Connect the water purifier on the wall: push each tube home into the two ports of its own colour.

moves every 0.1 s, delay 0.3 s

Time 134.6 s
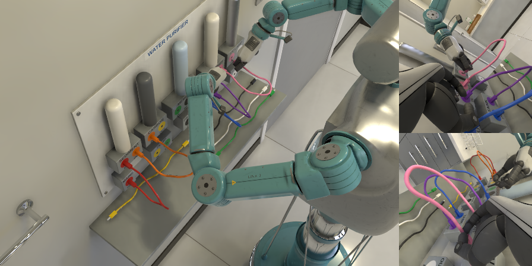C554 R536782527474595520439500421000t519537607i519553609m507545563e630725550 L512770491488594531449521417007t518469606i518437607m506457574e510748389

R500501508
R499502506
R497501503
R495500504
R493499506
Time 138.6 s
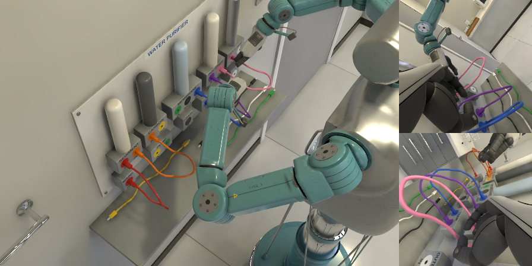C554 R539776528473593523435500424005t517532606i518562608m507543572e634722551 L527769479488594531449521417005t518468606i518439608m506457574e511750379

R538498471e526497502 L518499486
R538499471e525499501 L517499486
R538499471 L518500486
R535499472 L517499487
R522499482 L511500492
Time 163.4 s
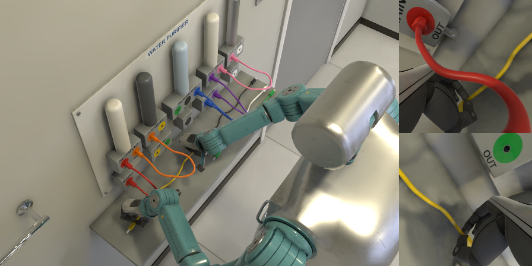C554 R496835474515597520419500559000t518534607i519551609m506543574e574762471 L448835404489596476589499454000t518463607i519447609m506457573e506782338

Rt499506497i500494496m500500497 Lm500500497
Rm500500497 Lm500500497
Rt500507497i501493496m500500497 L499500500m500500497
Rt500508496i502493495m500500497 L498500500m500500497
Rm500500497 L498500500m500500497
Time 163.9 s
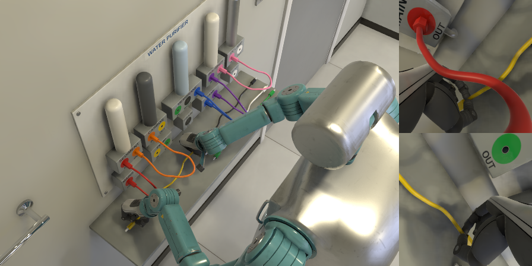C554 R496835474515597521419500559000t519535607i519551608m506543569e574762471 L448835404489596476589499454000t520463607i522447609m506457569e506782338

Ri500492495m500500497 Lm500500497
Ri497493495
Rm500501498 Lm500499498
hold
hold
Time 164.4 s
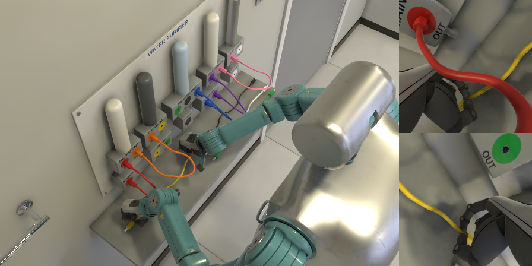C554 R496835474515597521419500559000t519535606i524551609m506543564e574762471 L448835404489596476589499454000t520463607i522447609m506457564e506781338

R500498500m500501499 Lm500499499
R500495500t499506497i500495496m500500501
R500494500t499502499i499502499m500499505
R502494500t499498500i499509499m500500506
R513496502t499497501i499509500m500499509
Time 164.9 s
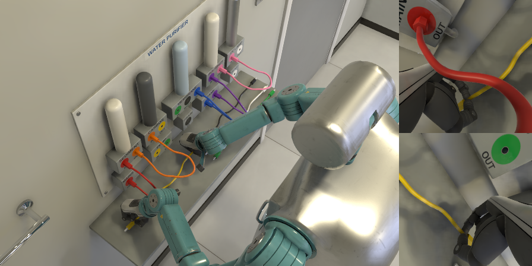C554 R496834474515597521419500559000t519535606i520551608m506545563e574762471 L448835404489596476589499454000t520463607i522447609m506455563e506781338

R527499505t500496501i499509500
R539502507t500498500 L500500500
R542502506i500502500m500500502e534498520
R528502503i500499500
hold
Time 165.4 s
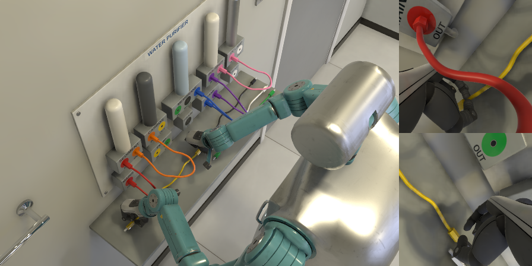C554 R503832475515597521419500559005t518532607i518562608m506543573e580762475 L448835404489596476589499454000t520463607i522447609m506455562e506781338

hold
R499500500
hold
R498500499
R483501494500503500500
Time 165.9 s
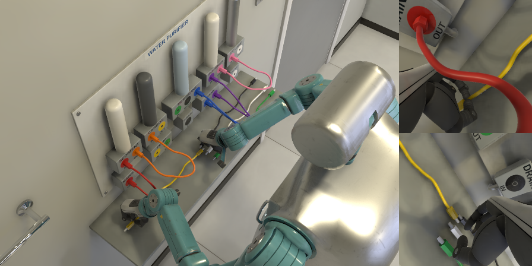C554 R513833477515597521419500559006t518532606i518562608m506543574e589761480 L448835404489596476589499454000t520463607i522447609m506455562e506781338

R468503489500507500500
R466505488500507500500
R474506491500505500500
R487509496500503500500
R496511499
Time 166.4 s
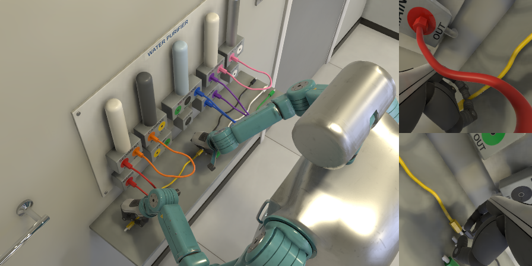C554 R504834474517597519423501564006t518532606i518562608m506543574e582763476 L448835404489596476589499454000t520463607i522447609m506455562e506781338

R500513500
R500512500
R500508499
hold
hold
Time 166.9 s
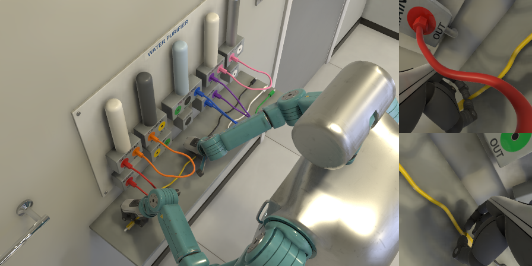C554 R499839472518597519426501567006t518532606i518562608m506543574e575765468 L448835404489596476589499454000t520463607i522447609m506455562e506781338

Rt500502500i500498500
R501501500501500499500t500505500i500496500
hold
Ri500496501
Ri500496501
R501500499i501496501
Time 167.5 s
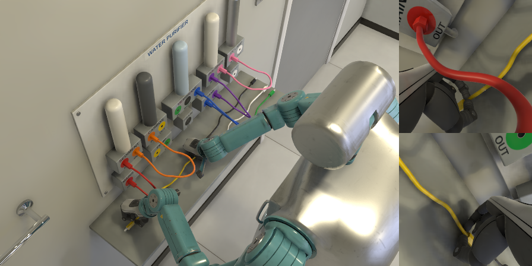C554 R499840472518596520426500567002t518535606i518560607m506543574e574765467 L448835404489596476589499454000t520463607i522447609m506455562e506781338

R502496499t500501500i500501500
R503492498t500503500i500501500
R503488498
R502488498499500501500t500504500e503495509
R501492499t500504500
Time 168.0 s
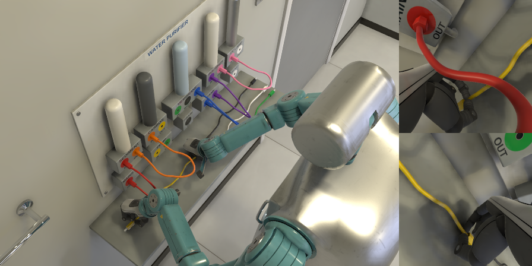C554 R500839472518596520426500567000t518537607i519557608m506543574e574765467 L448835404489596476589499454000t520463607i522447609m506455562e506782338

Rt500505499
Rt501502498i501496498
Rt501505496i501492496m500500497
Rt501506496i501491496
Rm500500497
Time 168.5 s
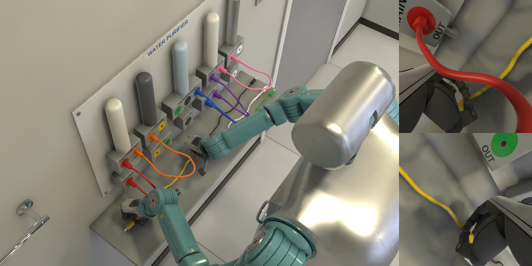C554 R501835471517597519426500567000t517540607i518559609m506543574e576764470 L448835404489596476589499454000t520463607i522447609m506455562e506782338

Ri501494497m500500497
R506495495500497500500m500500497 L506495495500503500500
R518484484500490500500i501493496m500500497 L520485485500510500500
R529479474499485498500t500507496m500500497 L533480476500515500500e506502452
R533483467497483495500t501508495i502492496m500500497 L540483473500517499500t499491495i499509494
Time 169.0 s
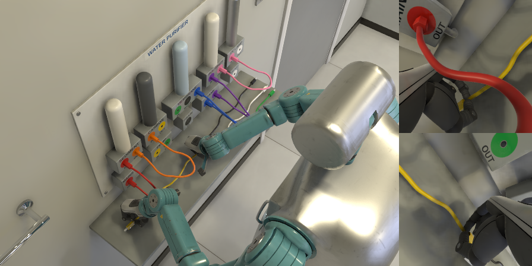C554 R501835471517597519425500567000t518540607i519556608m506543570e576764470 L448835404488596476589499454000t520463607i522447609m506455562e506782338

R532490464496484492500t501509494i502491495m500500497 L541489473500516499500t499489494i499510493
R530494463495485490500t501510493i502490494m500500497e508497507 L539493474500516499500t500488493i500511492
R526494464495484490500t501512493i502489493e502496505 L535490478500516499500t500487492i500513491
R518492468497484492500t501513492i502487493m500501498 L529483483500517500500t500485491i501514490
R507491472498483494500i503487492 L521474488499518500500t501485491i503514490
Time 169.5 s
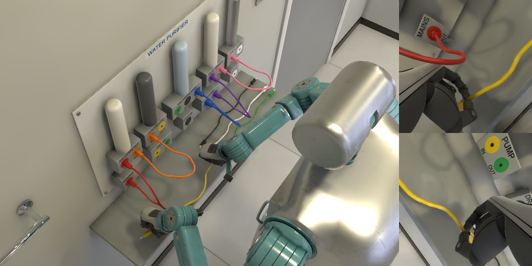C554 R515827456519596520411508544000t518540606i519556608m506544565e586762478 L465827392483597481573500432000t519462607i521447609m506455562e510782316

R497489475500482496500 L512466494499518499500
R491488478501482498500t501514491 L505461499500519499500
R487487480501482500500 L502458501500519499500
R487487481501481500500 L501456502500519500500
R487486481501481500500 L502456502500519500500
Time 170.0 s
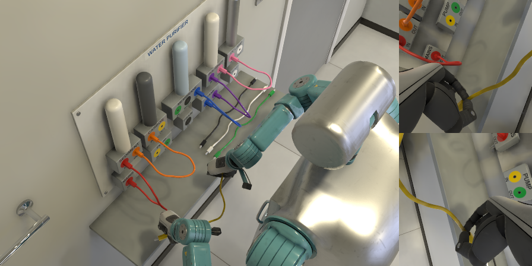C554 R521822440523594524403520515000t518540606i519556608m506544563e584761479 L477814385477597487548499412000t519462607i519447608m506455562e507775299

R487486481501481500500e482488499 L502457501500519500500
R486486481501482500500 L502457501500519499500
R486487483501482500500 L501458502500519499500
R485488486500482501500 L499460504500519499500
R483490491499483503500 L496465506500518500500
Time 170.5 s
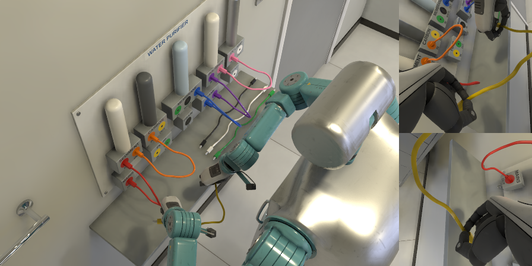C554 R513814430512594533404520479000t518540606i519556608m506545563e574755477 L478789386474596497511499401000t519462607i519447608m506455562e490760295

R480492497498483506500 L491473509500517500500t501486492i503513491
R478494505497484508500 L485482513500516499500t500491495i502509494
R476497513495485509500 L479490518500515499500t500492496i502508495
R474499518494486510500 L475496520500514500500t500491495i502509494
R472500521493486511500 L473499521500514500500t501489494i502511493
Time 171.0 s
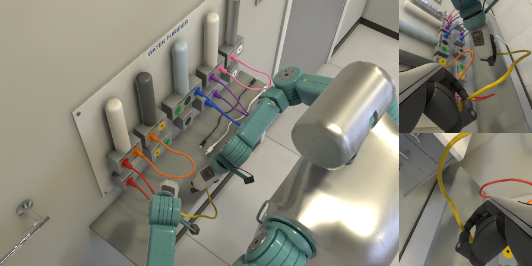C554 R502809426494594533415513449000t518540606i519556608m506545563e571750479 L474772390474596505479499402000t519462607i519447608m506455562e480751299

R472500522493486511500e504485511 L473500521500514500500t500488493i501512492
R472500522492486511500 L472501522500514500500t500486492i502513491
R474499520493488510500 L475501519500511500500t501485491i503514490
R479499516495492507500 L482500514500508500500
R485499510497495505500 L488500510500505501500
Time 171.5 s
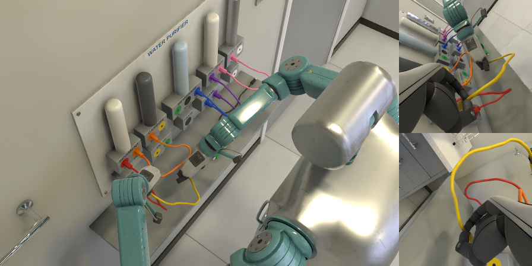C554 R489809435472594519429493430000t518540606i519556607m506545563e574746484 L462771400477597511456499410000t518462607i519447609m506455562e476751310

R488499507498495503500e485480497 L489500508500503501500t500489493i502512492
R487499510498497502500e486484496 L488500508500503501500t500493496i501508495
R482499514499499501500e492501494 L486500510
R483500513e499516493 L487500511
R490500506499499500500e501513495 L492500507
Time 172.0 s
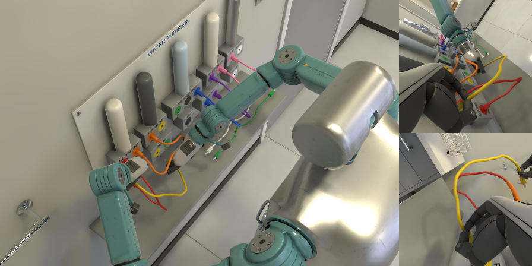C554 R479809442460591508440480423000t518540606i519556607m506545563e569736485 L454771407478597513446499416000t519462607i519447609m506455562e472750321

Re500504498
hold
hold
R500500500
hold
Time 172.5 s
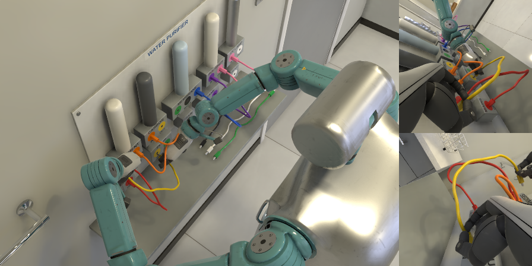C554 R473809446459591507440479423000t518540606i519556607m506545563e567739482 L449771411477596513445499416000t518462607i519447609m506455562e471749326

R500500501
R501500503
R500500504
R499501505
R498502505
R497501504
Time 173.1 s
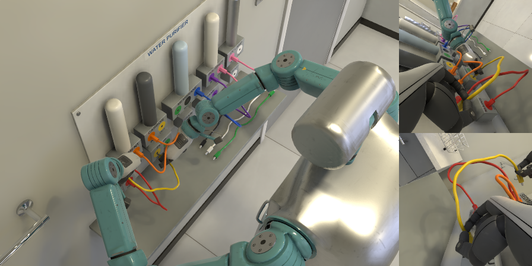C554 R474809446459591507440479423000t518540606i519556607m506545563e568739482 L449771411477596514445499416000t518462607i519447609m506455562e471749326

R497500503
R496498506
R495497508
hold
L499500501
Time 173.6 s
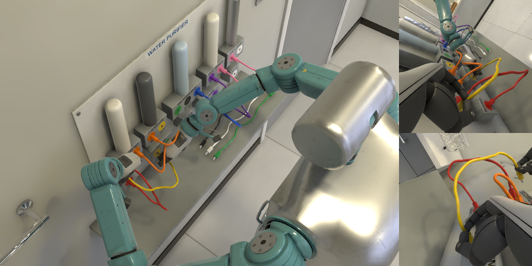C554 R473809448459591507441479422000t518540606i519556607m506545563e568741482 L449771410477596514445499416000t518462607i519447609m506455562e471749326

hold
hold
R495498507
R493498509500502499500
R492498511500503499500t501513492
R491497513500504500500
